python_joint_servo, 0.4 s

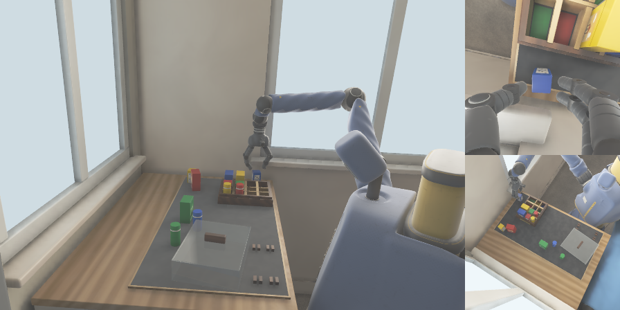R joints 150 38 -137 103 -78 41 97, 712 -342 115, 0 0 -100, 72 69 0, 54, tips 0 -39 177, 15 37 178, -15 37 178. Torso joints 290. Base. Camera -148 1041 672, 57 -77 -30, -79 -61 4
arm.servo_j([2.611, 0.663, -2.393, 1.793, -1.356, 0.715, 1.684])
arm.gripper.move(0.054)
arm.move_thumb(0.000, -0.039, 0.177)
arm.move_index(0.015, 0.037, 0.178)
arm.move_middle(-0.015, 0.037, 0.178)
torso.move(0.290)
base.move(0.000, 0.000, 0.000)

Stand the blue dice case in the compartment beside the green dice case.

arm.servo_j([2.582, 0.689, -2.389, 1.824, -1.334, 0.674, 1.702])
